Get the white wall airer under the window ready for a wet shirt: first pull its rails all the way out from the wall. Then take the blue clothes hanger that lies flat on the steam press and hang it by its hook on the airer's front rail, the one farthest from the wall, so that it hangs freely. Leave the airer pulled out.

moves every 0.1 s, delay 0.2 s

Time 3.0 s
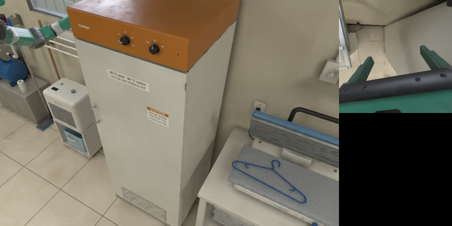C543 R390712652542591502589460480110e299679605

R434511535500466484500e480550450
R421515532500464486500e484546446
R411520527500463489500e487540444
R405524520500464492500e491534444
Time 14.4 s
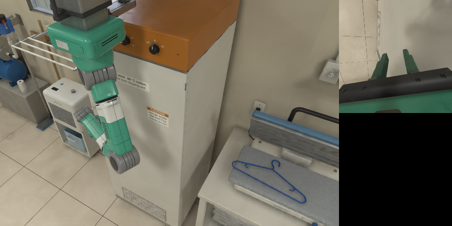C543 R413766490522593529510468594035e452710409

B501421500
B500422499
B500424499
B501426499
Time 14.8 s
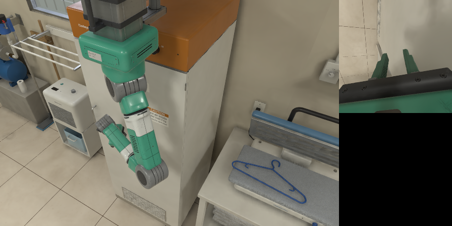C543 R441766474522593529510468594035e481710393

B501427500
B500429500
B500431499
B501434499
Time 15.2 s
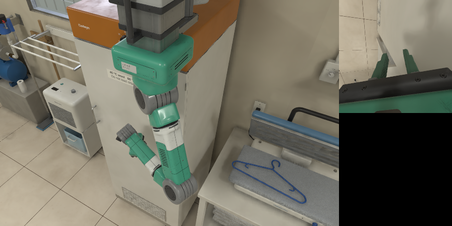C543 R468766459522593529510468594035e508710378

B501436500
B500439500
B500441499
B501445499
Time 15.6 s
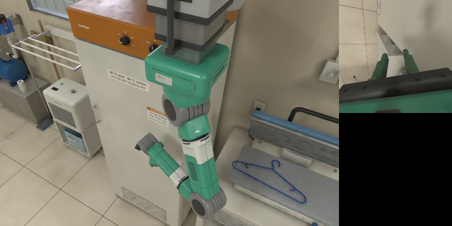C543 R491766445522593529510468594035e532709364

B501447500
B500452500
B500455500
B500458500
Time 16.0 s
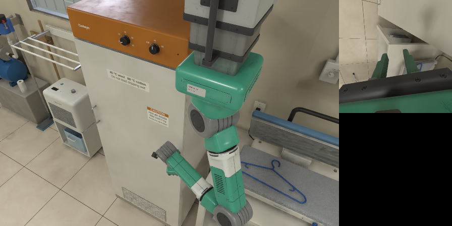C543 R511766434522593529510468594035e552709352

B501461500
B501466499
B500470499
B500474500
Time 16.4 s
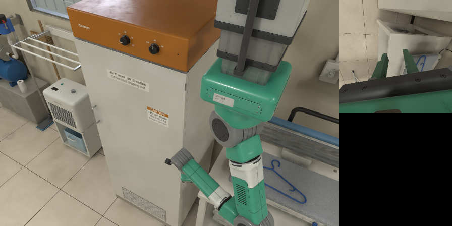C543 R526766426522593529510468594035e567709343

B500478500
B500482500
B500487500
B500491500
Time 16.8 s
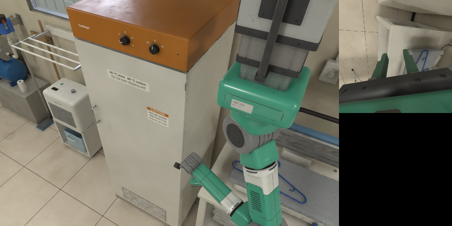C543 R535766420522593529510468594035e577709338

B500495500
hold
hold
hold
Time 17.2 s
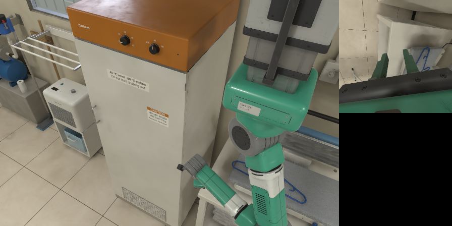C543 R538766419522593529510468594035e580709336

R511505505498504501495
R523511511495508502500
R539518518492514504500
R548523523489518505500
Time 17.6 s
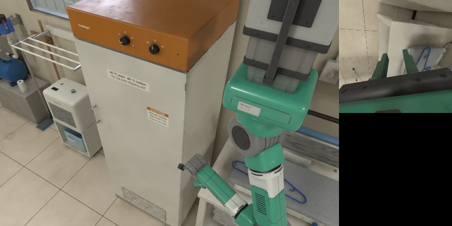C543 R540767420522594527513469594030e580710336

R555526526488520506500
R556525527488520506500
R557524526490518505500
R558522527492516504500
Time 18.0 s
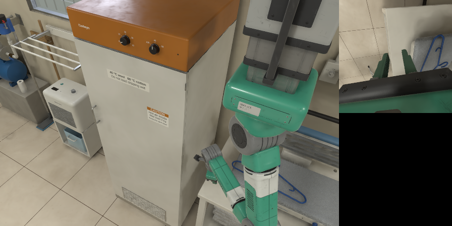C543 R558776429520598509536484592030e574713340

R559521527493512503500
R560519527495509503500
R560518527497505501500
R560516526499503500500
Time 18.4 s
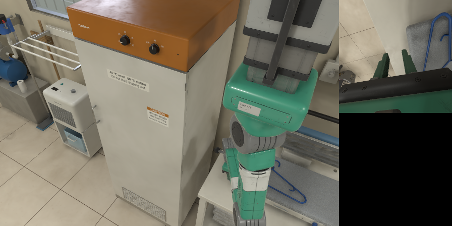C543 R580784439515599494554497584030e567719354

R554514525499502499500
R547512521
R536509517500501499500
R527507511
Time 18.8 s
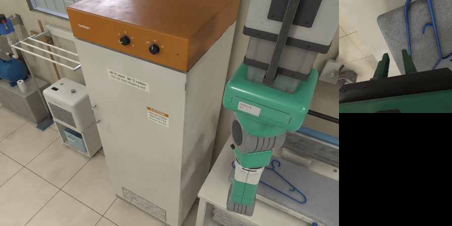C543 R601791448512599491558500581030e564721371

R515504507500500499500
R506501503
hold
hold
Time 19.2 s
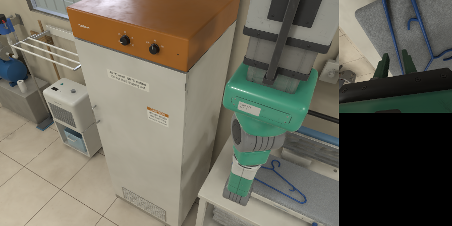C543 R610793452512599491558500581030e564721382

R500500500
R500505500
R501513499
R501520498
R502523498
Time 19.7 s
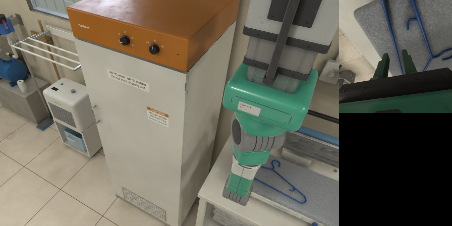C543 R611793452513599491558500581030e564721382

R502522498
R502519498
R501514498
R501511499
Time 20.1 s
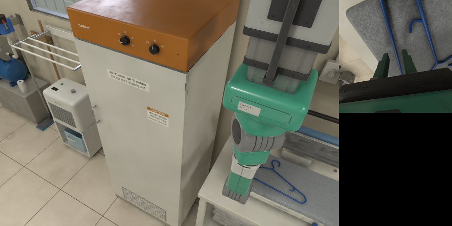C543 R611802452513599490558500581030e564721384

R501508500
hold
hold
R500501500500500500470
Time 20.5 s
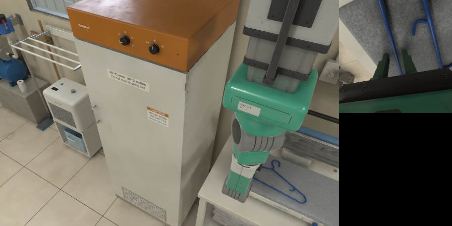C543 R612806451513599491558500581030e564721385

hold
hold
hold
R500500498
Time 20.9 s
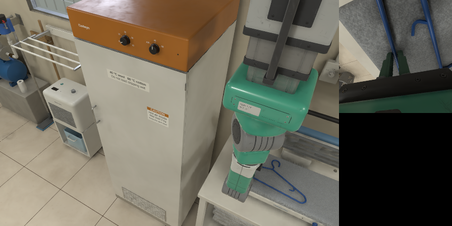C543 R612806452513599491558500581007e564721386

R500495498
R500488499
R500480501
R500476501
